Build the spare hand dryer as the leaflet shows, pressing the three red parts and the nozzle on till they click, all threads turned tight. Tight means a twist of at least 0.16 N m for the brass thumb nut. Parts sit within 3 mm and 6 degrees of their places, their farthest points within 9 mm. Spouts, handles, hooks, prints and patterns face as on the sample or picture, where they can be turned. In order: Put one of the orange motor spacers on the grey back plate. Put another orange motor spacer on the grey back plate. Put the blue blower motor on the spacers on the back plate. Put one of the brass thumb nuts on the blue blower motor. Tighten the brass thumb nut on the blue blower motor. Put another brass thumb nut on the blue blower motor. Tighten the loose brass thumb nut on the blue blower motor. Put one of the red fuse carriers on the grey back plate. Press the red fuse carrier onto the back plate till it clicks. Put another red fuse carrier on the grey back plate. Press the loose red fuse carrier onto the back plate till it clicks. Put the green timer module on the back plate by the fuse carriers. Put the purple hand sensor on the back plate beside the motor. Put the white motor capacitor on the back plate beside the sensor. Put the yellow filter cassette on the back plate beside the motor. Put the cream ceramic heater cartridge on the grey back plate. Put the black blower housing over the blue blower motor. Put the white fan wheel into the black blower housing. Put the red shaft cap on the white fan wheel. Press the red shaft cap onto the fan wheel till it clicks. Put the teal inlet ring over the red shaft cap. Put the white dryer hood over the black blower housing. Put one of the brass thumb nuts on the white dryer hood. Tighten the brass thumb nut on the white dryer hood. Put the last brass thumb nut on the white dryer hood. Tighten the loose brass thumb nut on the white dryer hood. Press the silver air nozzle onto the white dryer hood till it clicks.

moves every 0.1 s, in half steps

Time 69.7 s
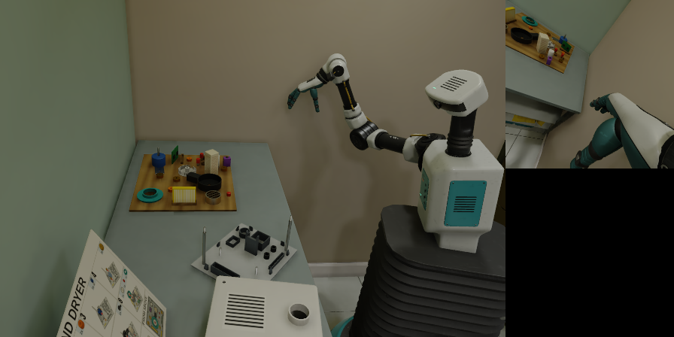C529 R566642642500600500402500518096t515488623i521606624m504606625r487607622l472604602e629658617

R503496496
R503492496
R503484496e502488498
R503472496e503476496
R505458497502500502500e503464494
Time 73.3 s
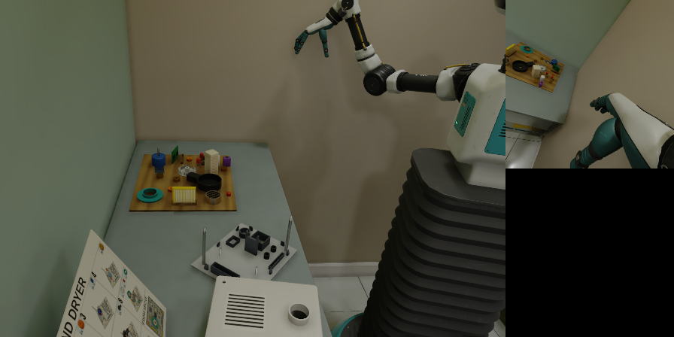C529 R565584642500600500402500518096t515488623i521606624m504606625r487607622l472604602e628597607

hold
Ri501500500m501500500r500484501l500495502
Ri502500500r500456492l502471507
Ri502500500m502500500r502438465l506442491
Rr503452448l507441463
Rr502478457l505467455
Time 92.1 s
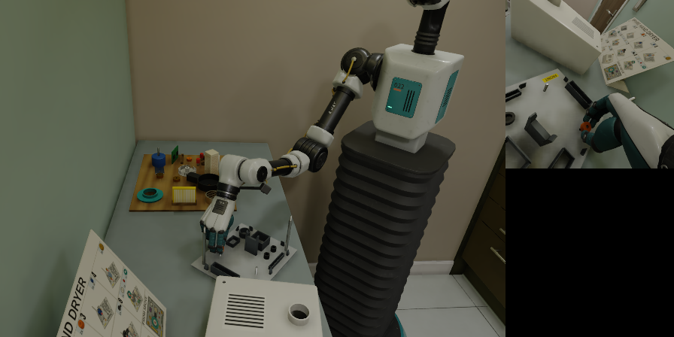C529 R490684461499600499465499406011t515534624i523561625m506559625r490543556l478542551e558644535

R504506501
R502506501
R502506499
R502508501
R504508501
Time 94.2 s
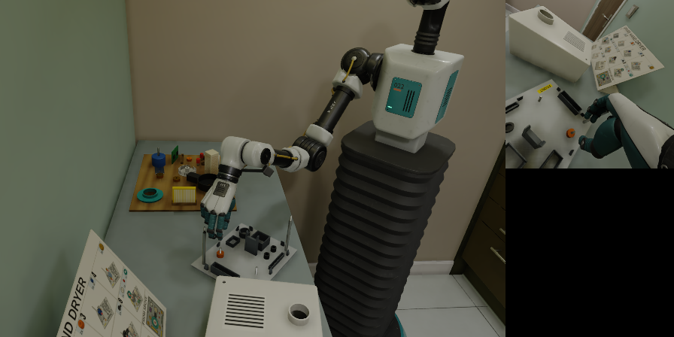C529 R490667461498600500462499407032t515523624i524570625m506571625r490541562l479540557e556642534

R497392526500526500500l500500502
R487414554500536500500r500500502l500500502
R478454587500544500500r500500502
R473490605500548500500
R470514614500554500500r500499501
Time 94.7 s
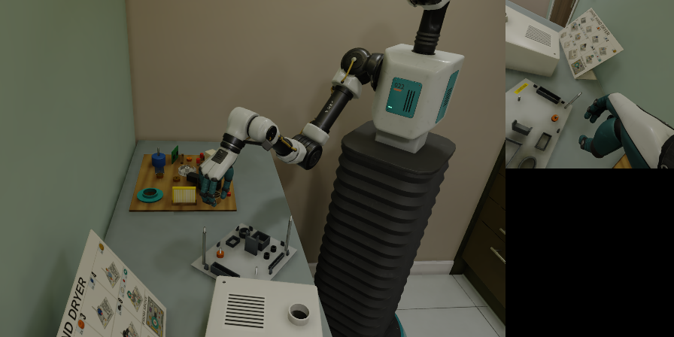C529 R485654479498600500433499426031t515524624i524570625m507570625r490541565l478540559e554644540

R469518612500558500500r500499501l501499501
R472520608500560500500
R473518605502558499500
R474518603502558499500
R472516600500560500500
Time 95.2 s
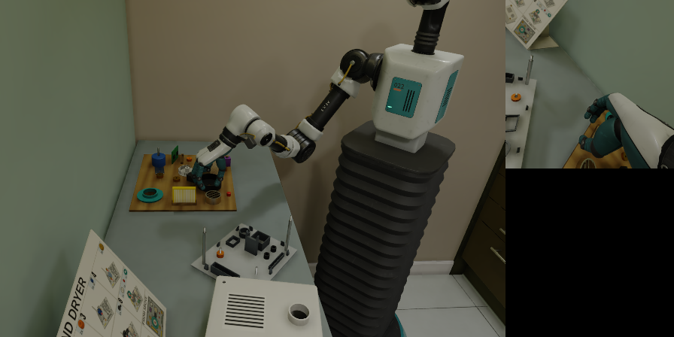C529 R477659506499600501405499468031t515524624i524570625m507570625r490540566l479539560e552649561

R473516598500562500500
R476514595500560500500
R476516595502560501500
R476516595502560501500
R474516594500560500500
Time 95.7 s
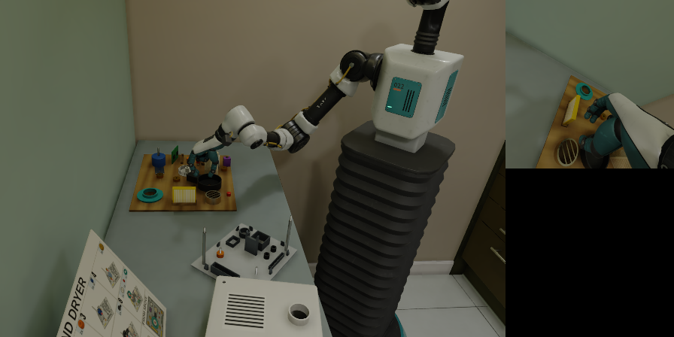C529 R470664530499600501402499519031t515524624i524570625m507570625r490540566l479539560e549647576

R473516596500560500500
R473516598500562500500
R475516599500562500500
R474516601500560500500
R473516605502560501500
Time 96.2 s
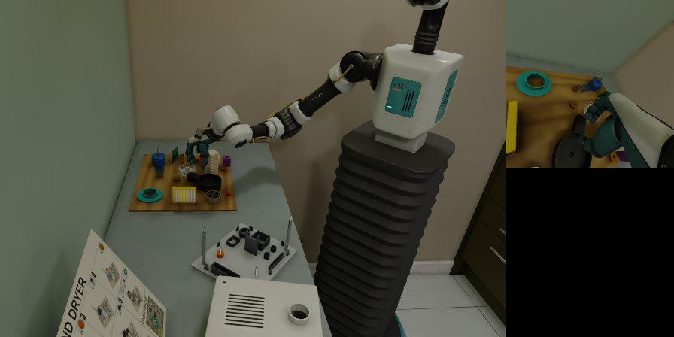C529 R463669555500600501425500566031t515524624i524570625m507570625r490540566l479539560e543640589

R471516606502560501500
R469518610500558500500
R469518612499556502500
R469516610499550502500
R474516601500544500500
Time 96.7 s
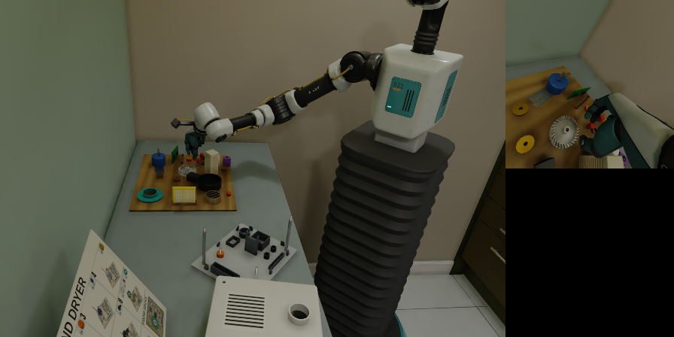C529 R455674582500600500463500593031t515524624i524570625m507570625r490540566l479539560e536630598

R477514591500536500500
R481514578502528501500
R485514562501520502500
R490518543500514500500
R494518528500508500500
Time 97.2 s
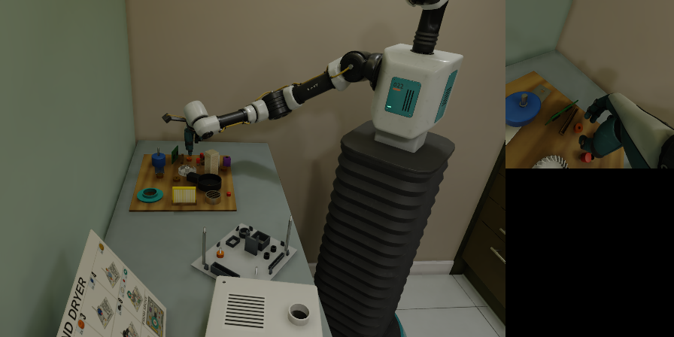C529 R450679599500600500483500599031t515524624i524570625m507570625r490540566l479539560e533626599

R499512512
hold
hold
hold
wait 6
R502506499
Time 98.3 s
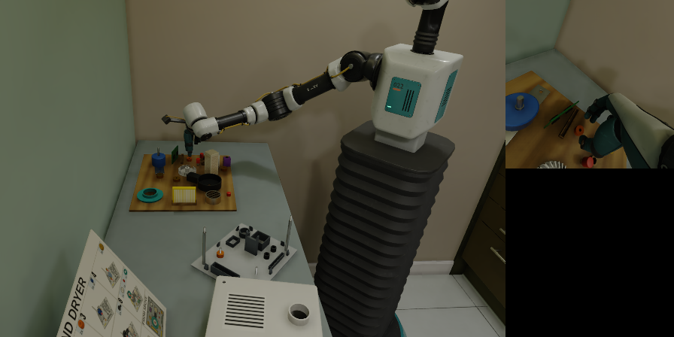C529 R450681600500600500483500599031t515524624i524570625m507570625r490540566l479539560e533626598

R502518499
R502526499
R504524499
R502520499
R502514499
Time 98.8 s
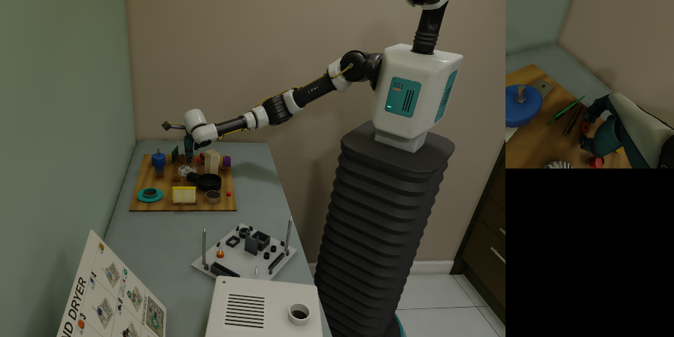C529 R450687600500600500483500599031t515524624i524570625m507570625r490540566l479539560e534629595

R502506501
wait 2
R504496499
hold
Rt500504500i500497500m500495500
hold
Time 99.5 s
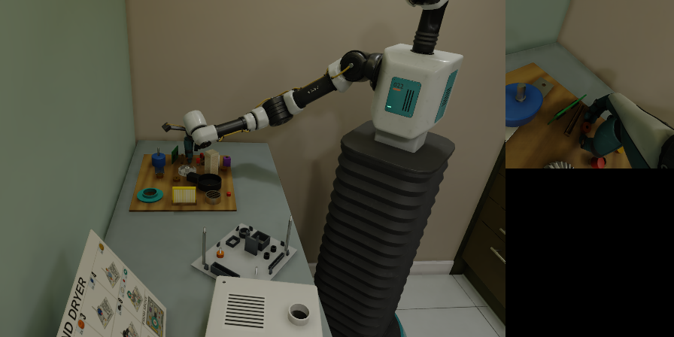C529 R450688600500600500483500599027t515526624i524568625m507567625r490540566l479539560e534630594

Rt500504500i500496500m500495500
Rt500503500i500496500m500495500
Rt500503500m500495500
Rt500503500i500496500m500495500
Rt500503500i500496500m500495500
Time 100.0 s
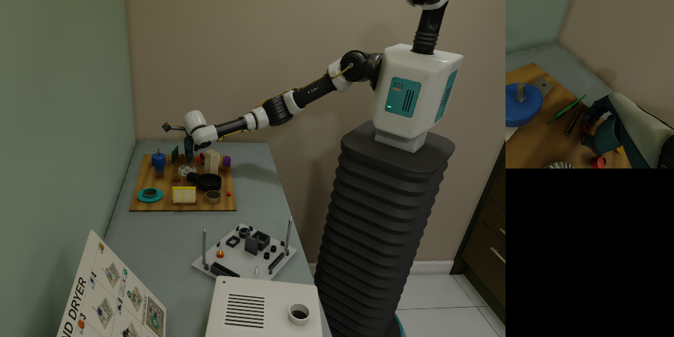C529 R450688600500600500483500599017t515530624i524563625m507561626r490540566l479539560e534630594

Rt500499500m499500500
Ri500496500
Ri500496500
Ri500496500
Rt500507499i499499500m500497499l500500499
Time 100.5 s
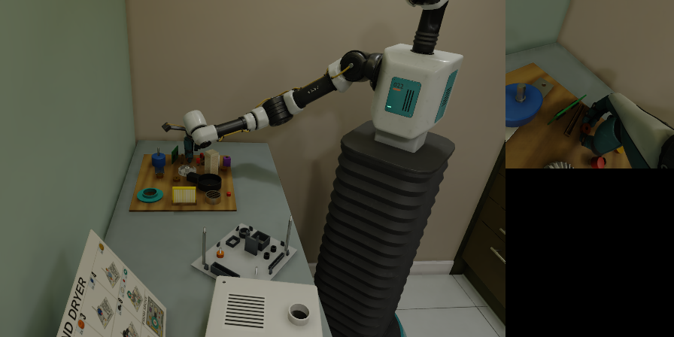C529 R450688600500600500483500599017t515528624i524559626m506561625r490540566l479539560e534630594

Rt501512497i499498499m500495498r500500497l500500497
Rt501510498i499499499l501500497
Rt501509498i499496498m500496499r500500497
R502498499t501510498i499494498m500495498r500500497l501501497
Rt501511497i499493498m500494498
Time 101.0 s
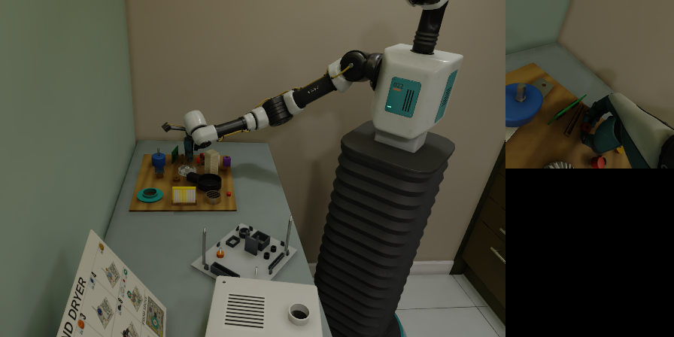C529 R450688600500600500483500599013t515531624i523560625m506559625r490540562l479539555e534630594

Rr500500497
Rr500500497l500500498
Rl500500498
hold
Rr500501498l500501498
hold
R502494499
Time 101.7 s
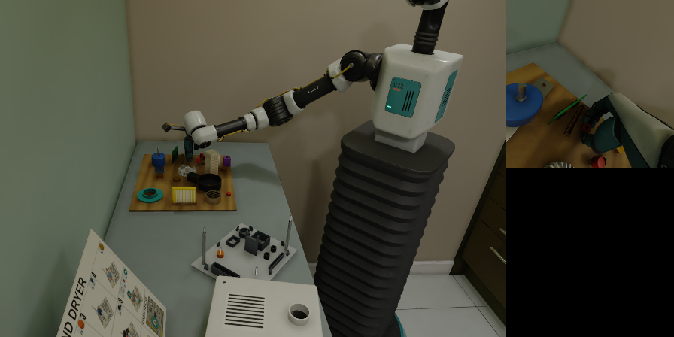C529 R450688600500600500483500599013t515531624i523560625m506559625r491540557l479541551e534630593

R504472499r499501499l500501499
R504446501
R502416501
R502398499r500502499
R503384497500496500500t501512497
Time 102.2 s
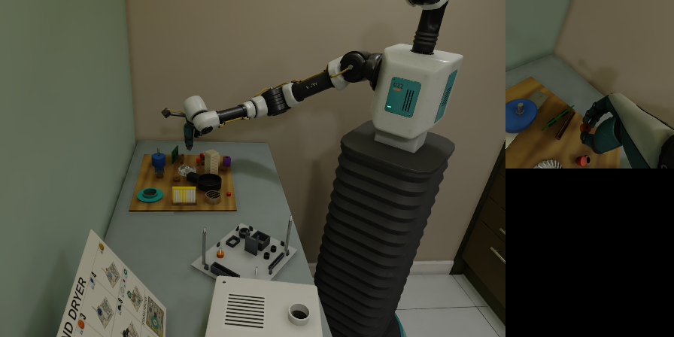C529 R450672600500600500483500599013t515531624i524560625m506559625r490542556l478542551e532623602

R509382490500490500500t501514496i499492497m500494497
R527406462500480500500t501515495i499491497m500493497
R547440428500474500500t501516495
R562480405501470498500
R565506400501468498500
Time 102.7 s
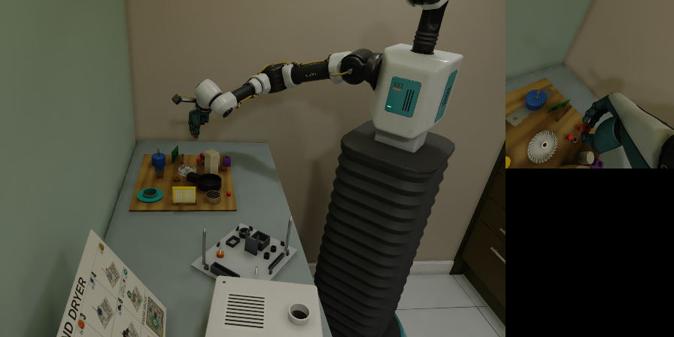C529 R459656586499600501464499593012t515532624i524560625m507558625r490543556l478542551e530605615

R565522393499464498500
R559524392498460499500
R549522389498460499500
R544522386500458500500
R537522382500458500500
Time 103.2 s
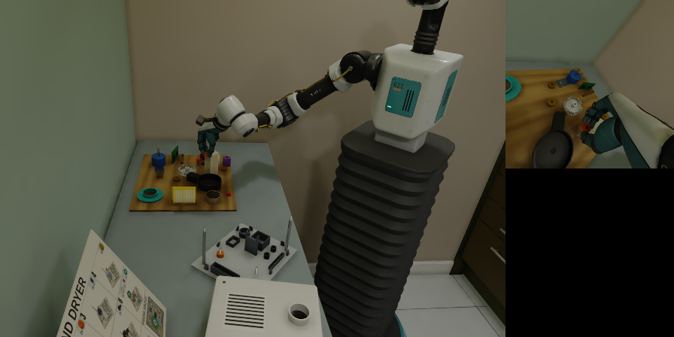C529 R472662559500600500435499576012t515532624i524560625m507558625r490543556l478542551e540633599

R533524381500456500500
R529524381500456500500
R529522381500456500500
R526522383500458500500t502513496i498492497m499494497
R522522382500458500500t501511497i498494498m499495498
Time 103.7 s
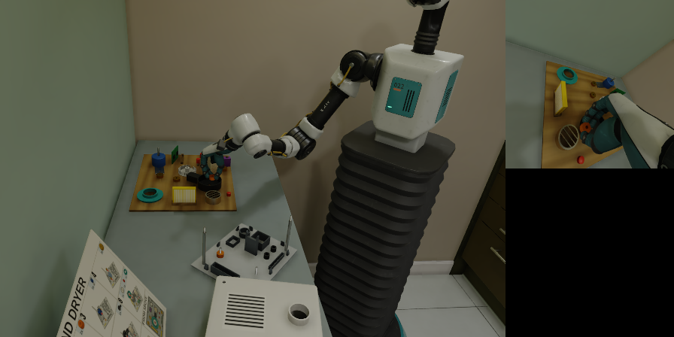C529 R479668529500600501412500547012t516532624i524560625m506558625r490543556l478542551e554650570

R514522381499460502500i498493498
R508520382499464502500
R501520384500466500500
R496518389498470499500t501513496i499492497
R495516399498474501500t501515495i499491496m500494497
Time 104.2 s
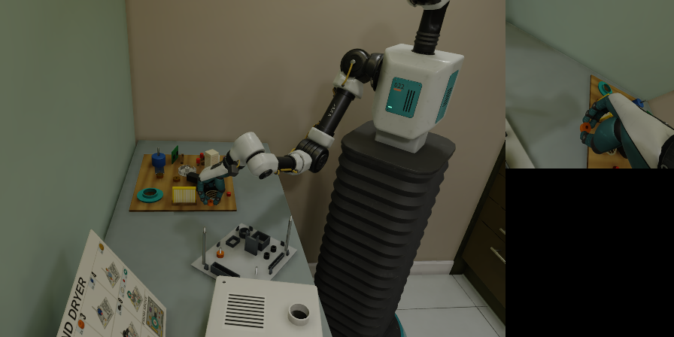C529 R479674501500600501402500519012t516531624i524560625m506558625r490543556l478542551e562651547

R496514412498480501500t501516495m500493497
R498510427499486502500
R500506442500490500500i498491497
R501502467t501513496i498492498m500495498
R501500488t501511497i499493498m500496498
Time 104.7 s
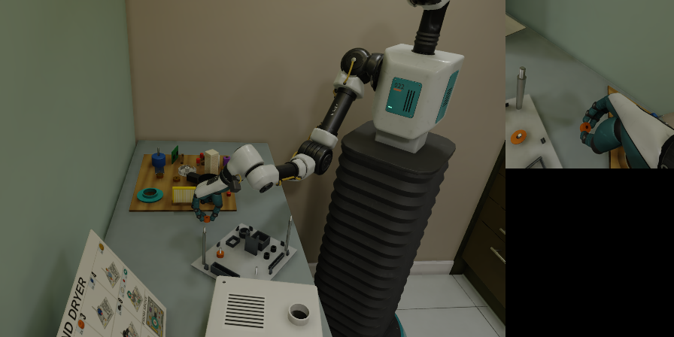C529 R478677486500600501400500509012t516532624i523560625m506558625r490543556l478542551e562646535

hold
hold
hold
B498498504
B491493514
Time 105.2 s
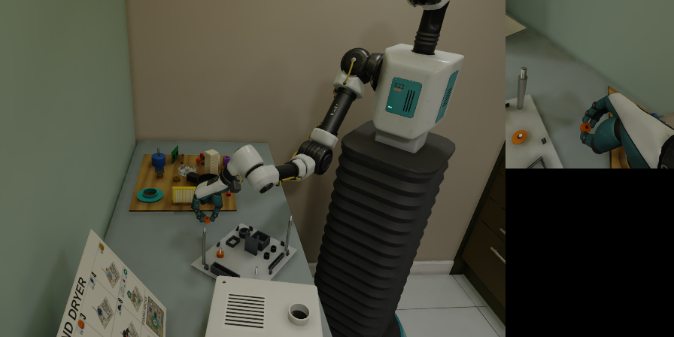C529 R478677485500600501400500509012t516531624i524560625m506558625r490543556l478542551e562646535

B482485527
B475478538
B472475543
B473476542
B478481534
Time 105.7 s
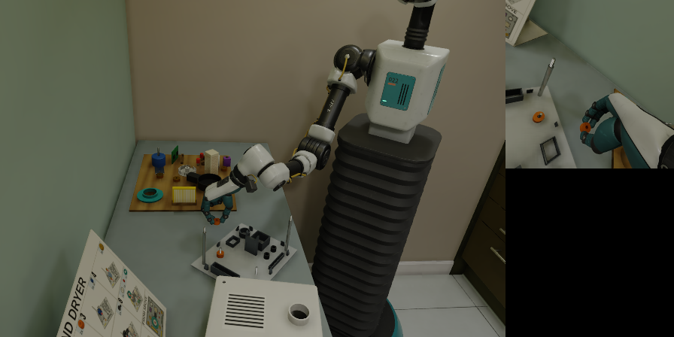C529 R486676484500600500400500495012t516531624i524560625m506558625r490543556l478542551e562646542

B487489521
hold
hold
hold
hold
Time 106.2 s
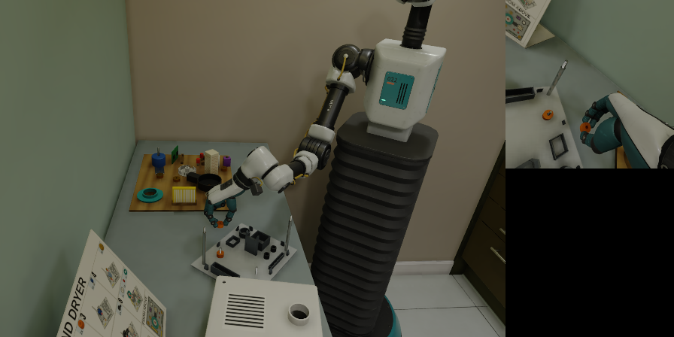C529 R488677480500600501400500493012t516531624i524560625m506558625r490543556l478542551e563646543

hold
hold
hold
hold
hold
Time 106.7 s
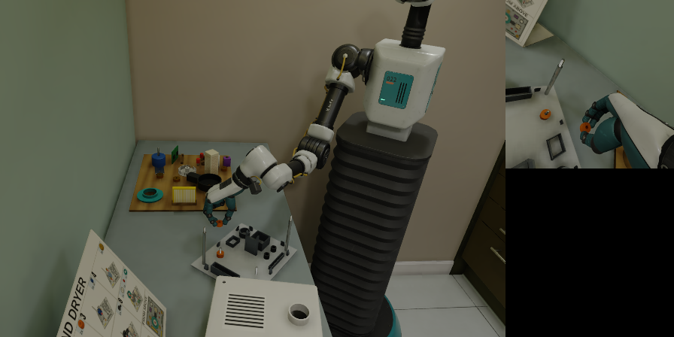C529 R488677482500600501400500493012t516531624i524560625m506558625r490543556l478542551e562646544

hold
hold
R517490482500488500500
R531482462500474500500
R544476443500458500500
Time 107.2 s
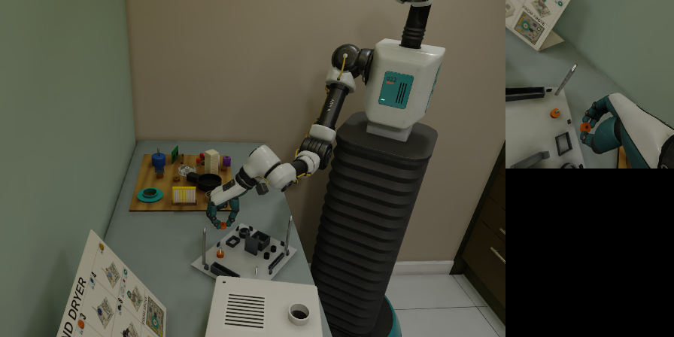C529 R491675477500600501402500482012t516531624i524560625m506558625r490543556l478542551e564646542

R545476442499450502500
R544476443499444502500
R539478450497444501500
R538478452498442499500
R537480453500444500500
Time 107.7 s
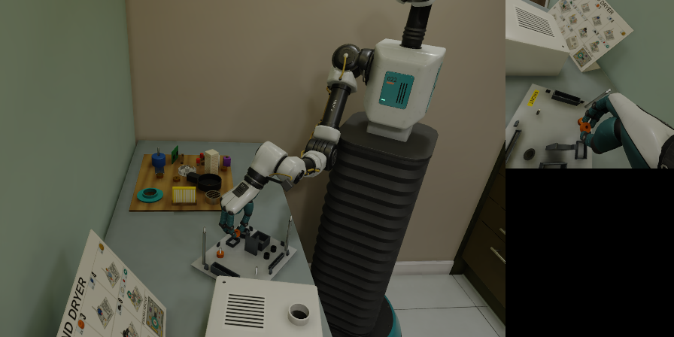C529 R501671463499600500421500438012t516531624i524560625m506558625r490543556l478542551e568645539

R537478453500444500500
R537480453498444499500m500496499
R538480452498442499500
R539484450500444500500t501514496i498492497m500495498
R542496447500444500500t501512496m500495498
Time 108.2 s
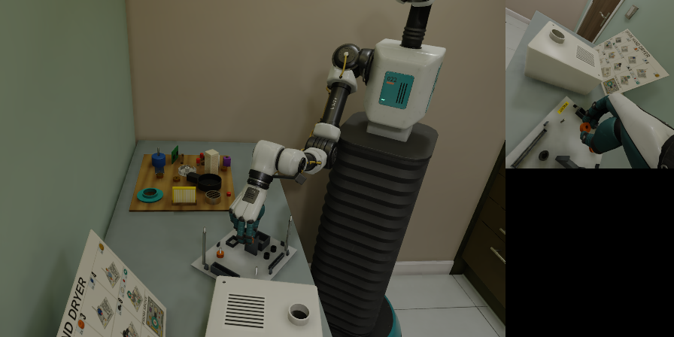C529 R510667451499600500459500409012t516531624i524560625m506559625r490543556l478542551e566641534

R542516449500448500500t501511497i498493498m500496498
R530538463498462499500t501512496
R518548480498478499500t501514496i499492497m499495498
R507548494t502515495i499491496m499494497
R504536500t501511497i499492497m500496498
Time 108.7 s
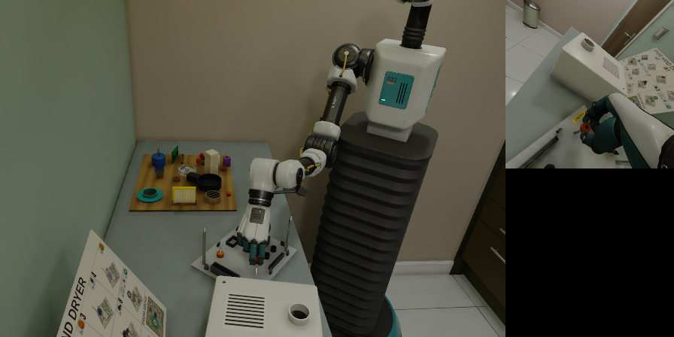C529 R515677444500600500482500402012t516532624i524560625m506558625r490543556l478542551e565638530

R501518503i498493498
R504506502
hold
hold
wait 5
R502498501
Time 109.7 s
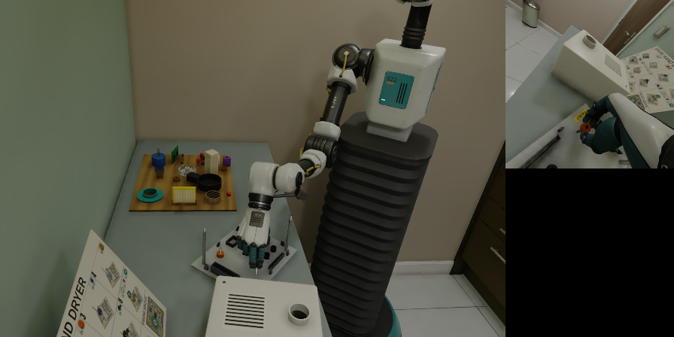C529 R515679444500600499481499402013t516532624i523560625m506559625r490543556l478542551e565638531

R501502503498500499500
R501506503
R503508504498500499500
R502508501
R502508501
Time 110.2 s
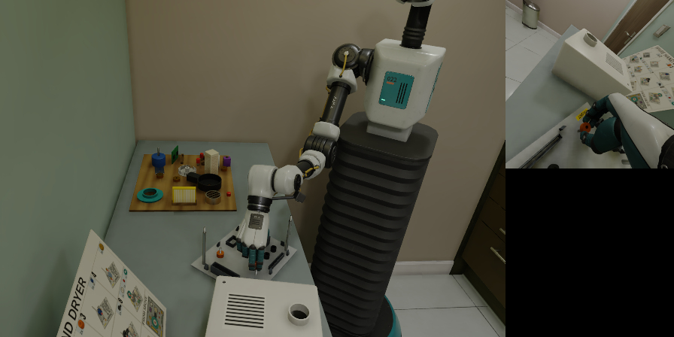C529 R515682444501600498481499402013t516532624i523560625m506559625r490543556l478542551e565639532

R502506501
R504506502
R504506502
R502508501
R502506501
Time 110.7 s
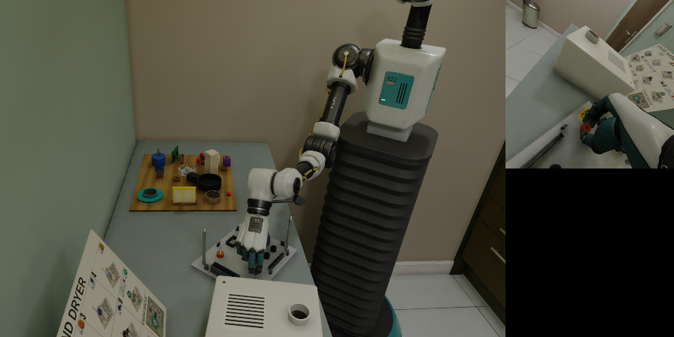C529 R515684444501600498481498402013t516532624i523560625m506559625r490543556l478542551e565639532

R502508501
R502508501
R502508501
R502506501
R502506501
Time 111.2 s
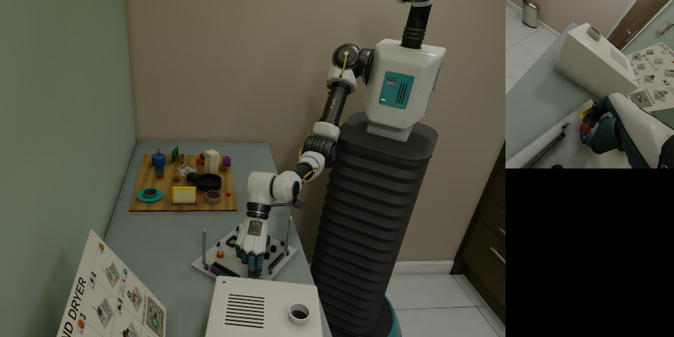C529 R515687444501600498481498402013t516532624i523560625m506559625r490543556l478542551e565639532

R504508502
R504506502
R504504502
R502500501
R502500501
Rt500512496i499492497
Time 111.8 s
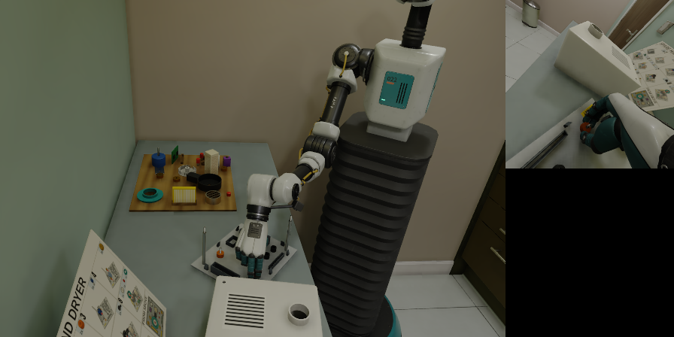C529 R515688444501600498481498402013t516531624i523560625m506558625r490543556l478542551e565639532

Rt500514496i499491497m499495498
Rt500512497i499492498
Rt500505499i499497499m500498499
R504502502t500499500i500501500m501501500
Rt500497500i500504500m501503500
R504498502t500495500i500505500m500505500
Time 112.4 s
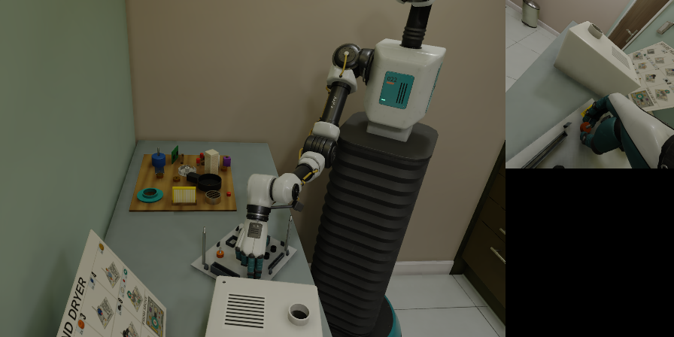C529 R515688444501600498481498402015t515530624i524562625m507560625r490543556l478542551e565639532

R504476502t500483500i500517500m500518500r500499502l500499501
R501450503t500470499i500524500m500527500r500498506l500498505
R497418507500504500500t500479500m500521500r500499505l500499504
R491406520500508500500t500491500r500499503l500500505
R473418549500516500500r500500502l501499504
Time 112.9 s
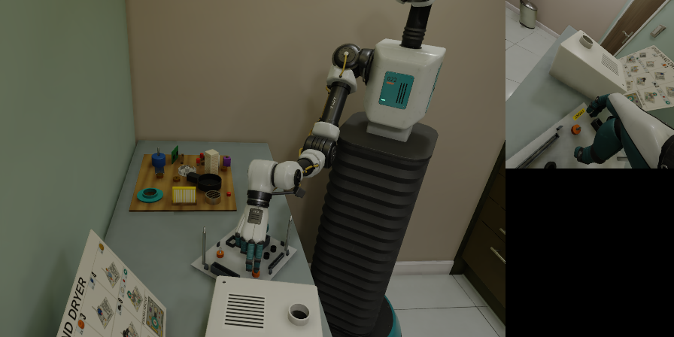C529 R514675446501600498479498402066t515505624i524586625m507586625r490541561l478540555e565639532

R452446579500524500500r500500502l501499504
R438474599500530500500r500500502
R434486604500534500500r500500502
R435494606503538499500r500500502
R436494605503540499500r500500502
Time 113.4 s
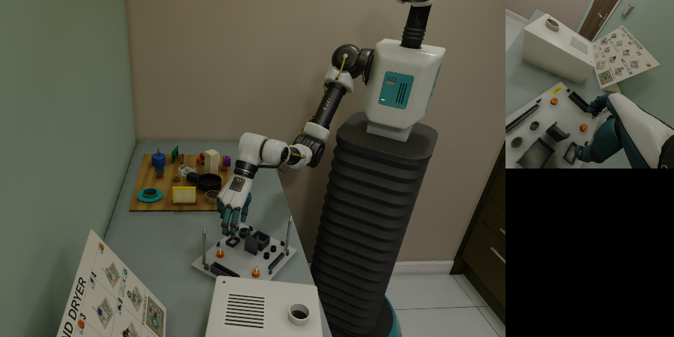C529 R499668469500600498454498411066t515506624i524587625m506587625r490541564l479539559e557646549

R437494603502542501500
R435494602502544501500r500499501
R434494604502546501500
R434494604500548500500
R435494606500550500500
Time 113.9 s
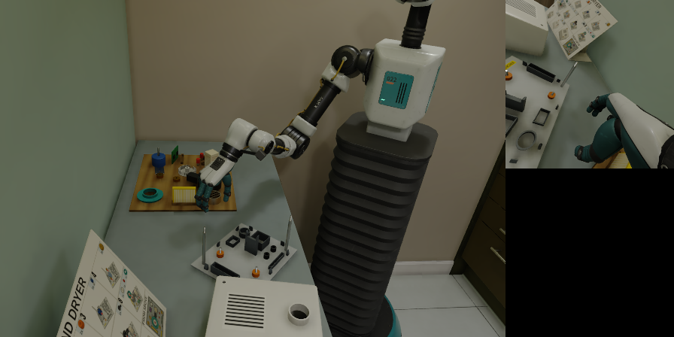C529 R482668494500600499424499435066t515506624i524587625m506587625r490540566l479539559e547648570

R436494605502550501500
R436494605502552501500
R434494604502552501500
R435492602500552500500
R435494602500550500500
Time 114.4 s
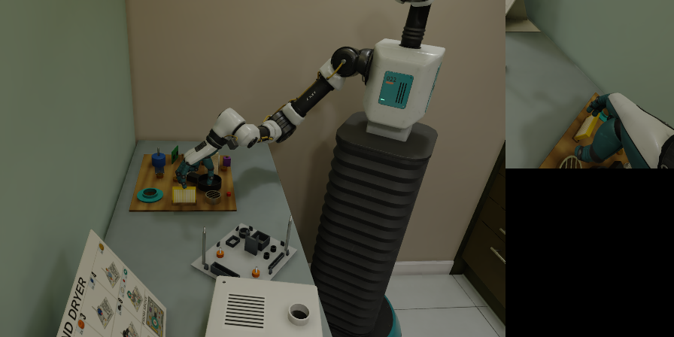C529 R465667520499600499404499473066t515506624i524587625m506587625r490540566l479539559e536642589

R436494605501550498500
R436494605503550499500
R434492604502548501500
R435494602502546501500
R434494604500544500500
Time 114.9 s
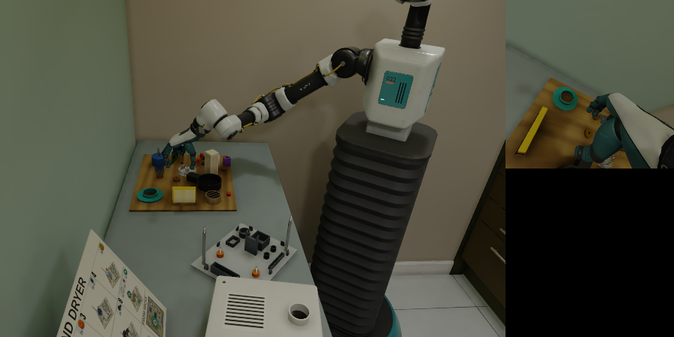C529 R448666547500600500401500515066t515506624i524587625m506587625r490540566l479539559e526629604

R435494602500544500500
R434492604502540501500
R435492602502536501500
R440492596502532501500
R446494587500528500500
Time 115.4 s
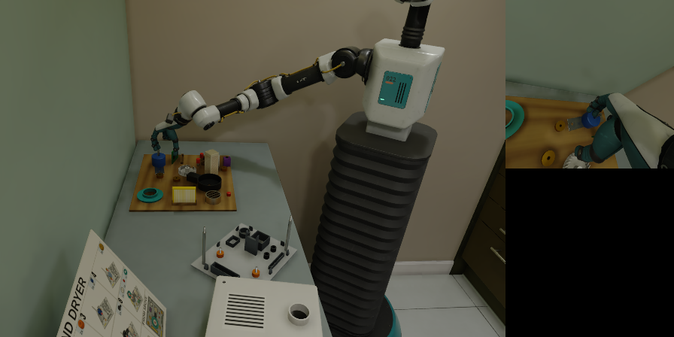C529 R431665572500600500412500547066t515506624i524587625m506587625r490540566l479539559e520618608

R456498575500522500500
R463500565502516501500
R474506545502510501500
R484512530502506501500
R494510513
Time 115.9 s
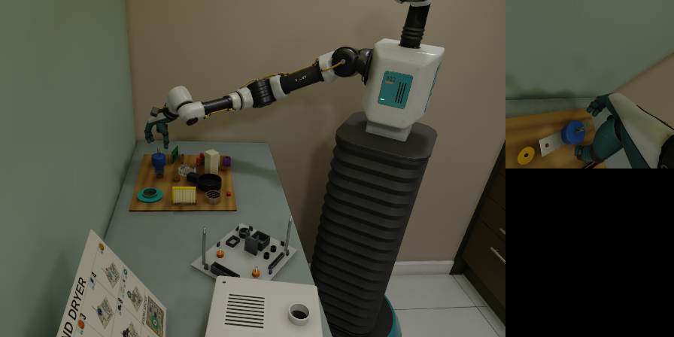C529 R422667586501600500419500558066t515506624i524587625m506587625r490540566l479539559e518617604

R500504504
hold
hold
hold
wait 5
R504510500499500502500
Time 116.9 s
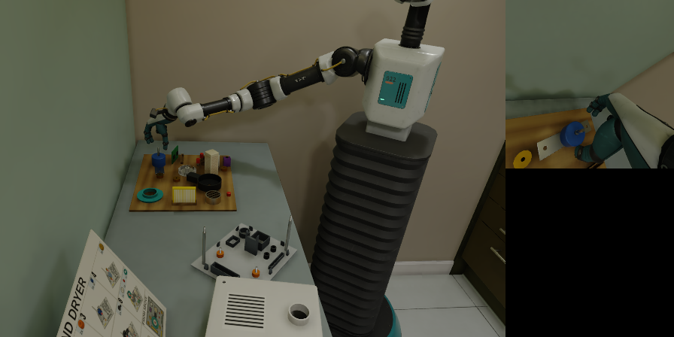C529 R421668587500600501419500558066t515506624i524587625m506587625r490540566l479539559e518618603

R507524499
R507540499
R505544498
R504546500
R503540499
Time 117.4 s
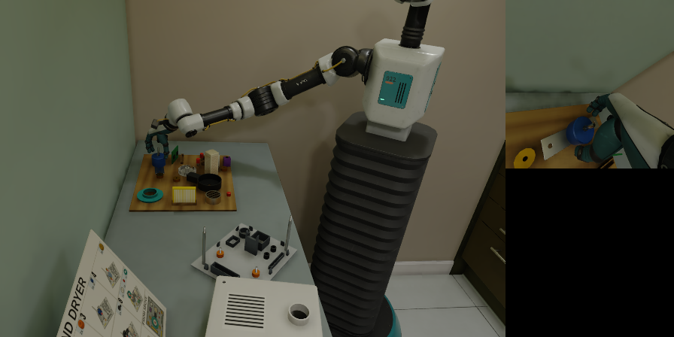C529 R422679587500600500419500558066t515506624i524587625m506587625r490540566l479539559e520622599

R503528499
R504520500
R504508500
R504502500
hold
hold
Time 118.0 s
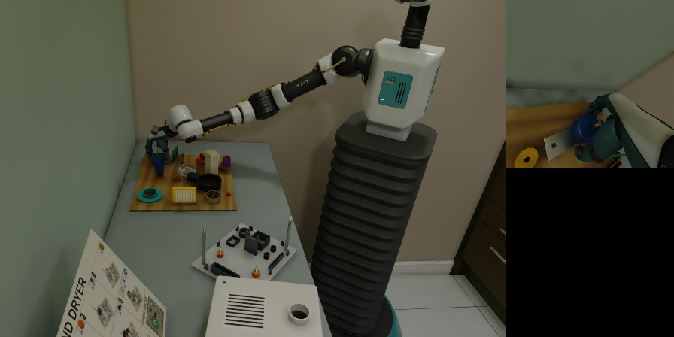C529 R421683587500600500419500558066t515506624i524587625m506587625r490540566l479539559e521625595

Rt500505500i500495500m500495500
R504494502498502499500
Ri500495500m500495500
Rt500504500i500495500m500495500
R504496500t500504500i500495500m500495500
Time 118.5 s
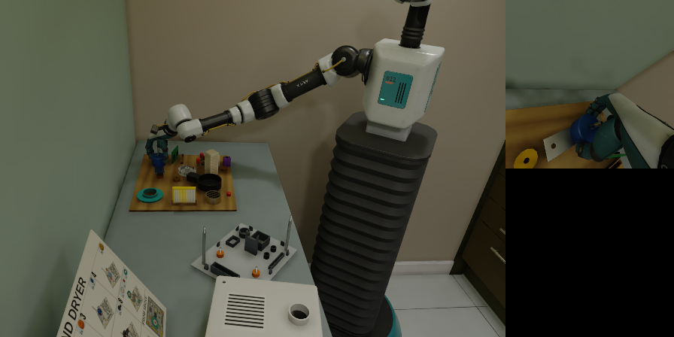C529 R421683587500600499419501559053t515512624i524580625m506580625r490540566l479539559e521624594

Rt500504500i500495500m500495500
Rt500499500i500495500m500495500
Ri500495500m500501500
Rt500509499i500497499m500497499
Rt501527495i499491498m500490497r500501498l500500498
Rt503542488i498483496m499482494r500500497
Rt504542487i498480496m499481494r500500497l501500497
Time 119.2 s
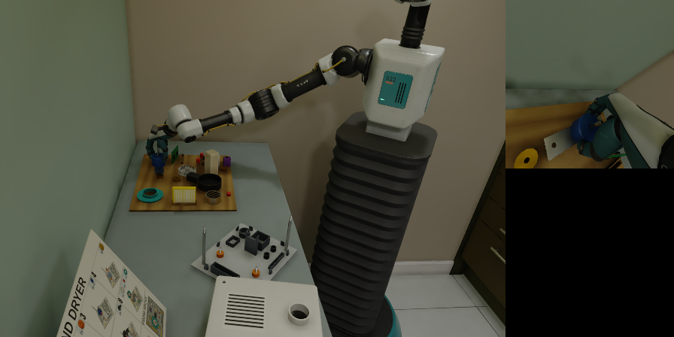C529 R421684587500600499419501559045t515516624i524576625m506576625r490540564l479539558e521624594

Rt504542486i498478495m499478493r500500497
Ri498477495r500500497l501501498
Rr500500497l501500498
R504496500r500500497l500500498
hold
Rt504543485r500501497l500500498
